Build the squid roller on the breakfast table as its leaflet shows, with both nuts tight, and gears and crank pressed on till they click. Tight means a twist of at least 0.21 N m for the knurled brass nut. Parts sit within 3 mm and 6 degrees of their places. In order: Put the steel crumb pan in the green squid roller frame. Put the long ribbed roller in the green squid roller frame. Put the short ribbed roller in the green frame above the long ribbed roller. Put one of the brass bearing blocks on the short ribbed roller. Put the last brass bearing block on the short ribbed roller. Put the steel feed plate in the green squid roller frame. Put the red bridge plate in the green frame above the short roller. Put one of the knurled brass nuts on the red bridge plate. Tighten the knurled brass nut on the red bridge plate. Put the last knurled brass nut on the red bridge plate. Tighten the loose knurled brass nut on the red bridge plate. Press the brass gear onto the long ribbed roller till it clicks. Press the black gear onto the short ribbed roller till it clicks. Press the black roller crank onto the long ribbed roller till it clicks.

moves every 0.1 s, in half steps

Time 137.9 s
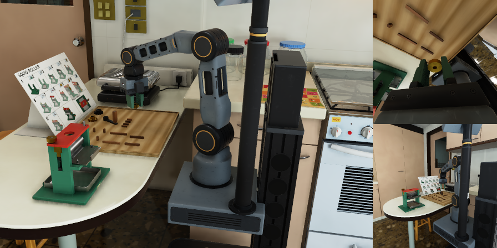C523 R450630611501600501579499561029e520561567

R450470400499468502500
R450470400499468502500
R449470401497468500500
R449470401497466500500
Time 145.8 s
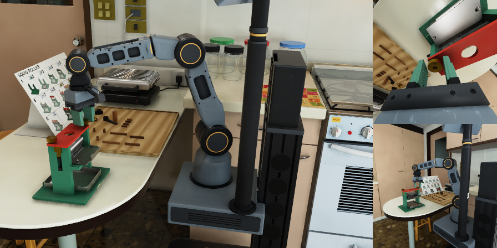C523 R419621544500600500455500410036e502564559

R500500500500392500500
R500500500500392500500
R500500500498392499500
R500500500498392499500
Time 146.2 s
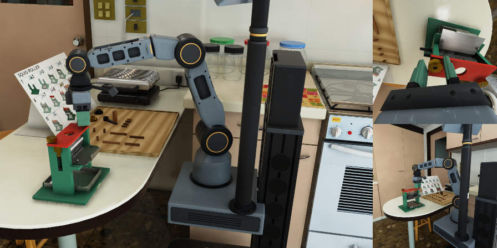C523 R419621544500600500523500403036e502564559

R500500500500394500500
R500500500499392502500
R500502500499392502500
R499502502500390500500
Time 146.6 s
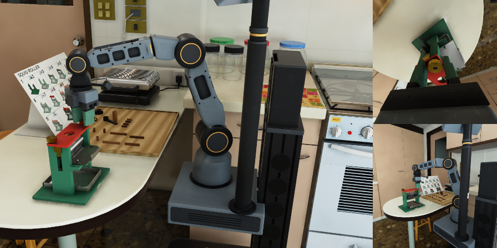C523 R419622544500600500589500455036e502564559

R500500500500392500500
R500500500500394500500
R500500500500394500500
R500500500500392500500
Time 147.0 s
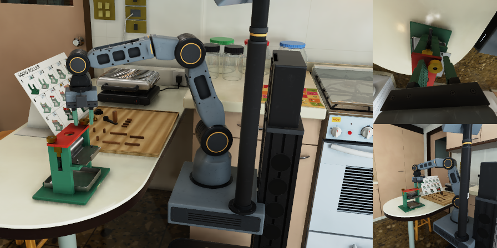C523 R419622544500600501597500522036e502564559

R500500500500392500500
R500500500498392499500
R500500500498390499500
R500500500499398502500
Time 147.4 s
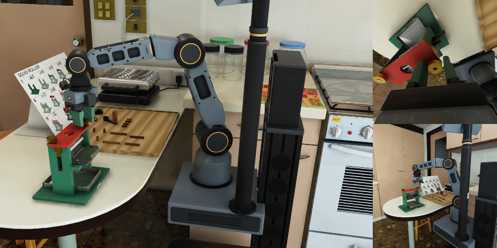C523 R419622544500600500545500590036e502564559

R502500501499436502500
hold
R500500500500496500500
R500500500500500500484
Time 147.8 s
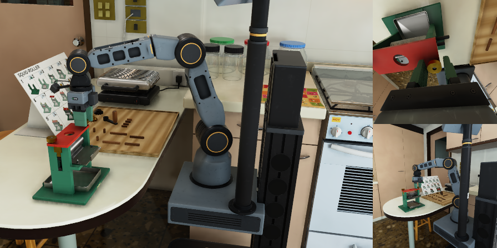C523 R419622544500600500518500598036e502564559

hold
hold
hold
hold
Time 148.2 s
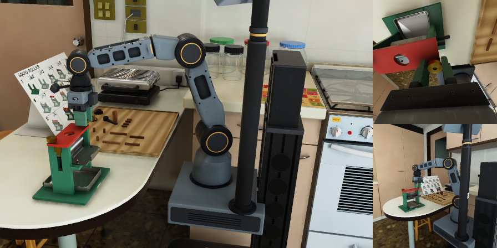C523 R419622544499600500517501598029e502564559

hold
R499500502500506500500
R499500502500544500500
R499500502500584500500
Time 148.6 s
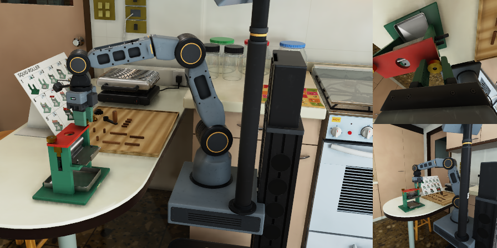C523 R419622544499600500537501593028e502564559

R500500500501604498500
R500500500501608498500
R500500500503608500500
R500500500503610500500
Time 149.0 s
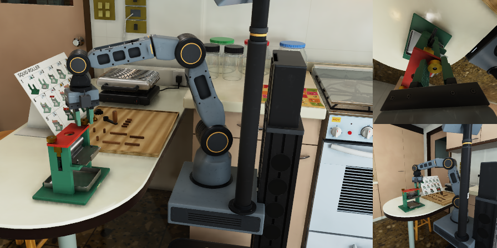C523 R419622544500600500587500549028e502564559

R499500502500608500500
R499500502500608500500
R499500502500610500500
R499500502500608500500
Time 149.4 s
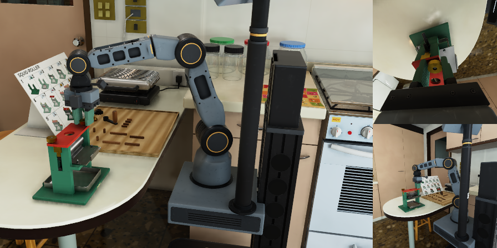C523 R419622544500600500593500464028e502564559

R499500502501608498500
R499500502501610498500
R497500500500610500500
R497500500500608500500
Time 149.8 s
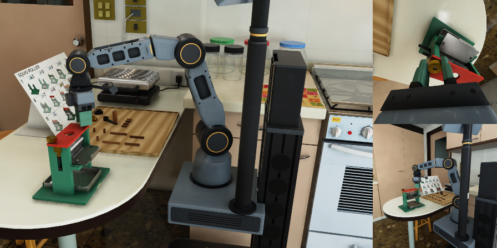C523 R419622544500600500540500408028e502564559

R497500500500608500500
R497500500502608501500
R497500500502610501500
R499500502502608501500
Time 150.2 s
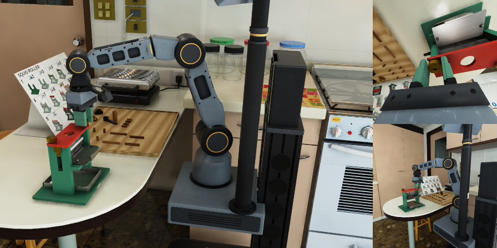C523 R419622544500600500473500404028e502564559

R499500502500608500500
R499500502500606500500
R499500502501608498500
R499500502501610498500
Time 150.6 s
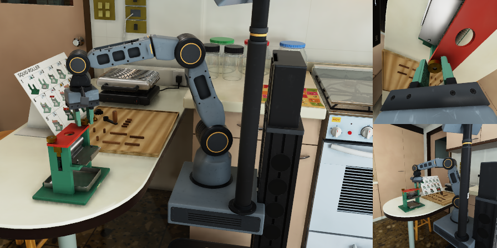C523 R419622544500600499409500459028e502564559

R499500502501610498500
R499500502503610500500
R499500502503608500500
R499500502500610500500
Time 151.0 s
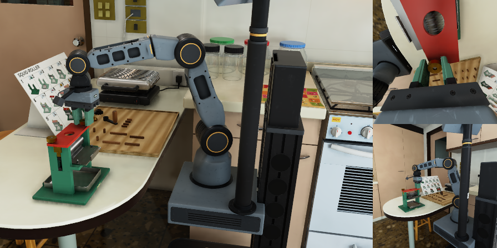C523 R419622544500600500407500537028e502564559

R499500502500610500500
R499500502500600500500
R499500502500564500500
hold
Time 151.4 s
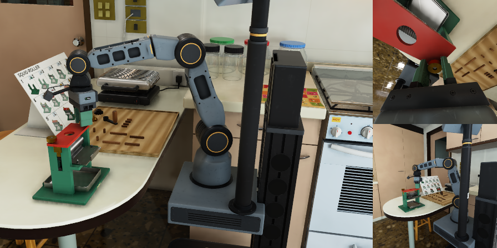C523 R419622544500600499442501582028e502564559

hold
hold
R499500502500500500514
R499500502500500500509
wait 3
